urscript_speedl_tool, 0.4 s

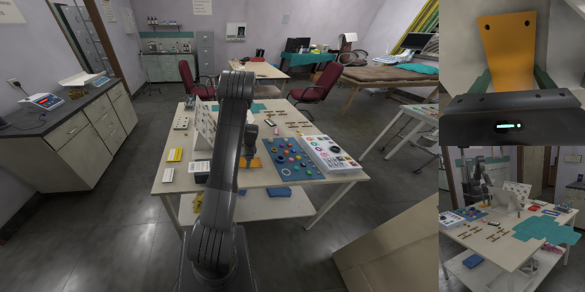R 166 657 630, 0 100 0, 0 0 100, 85. Base. Head -4 40. Camera 674, 0 65 76, 100 0 0

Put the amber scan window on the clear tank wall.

speedl(in_tool([-0.005, -0.083, -0.115, 0.01, 0.00, 0.00]), a=5)
rq_move(80)
set_base([0.000, 0.000, 0.000])
set_head([0.00, 0.00])
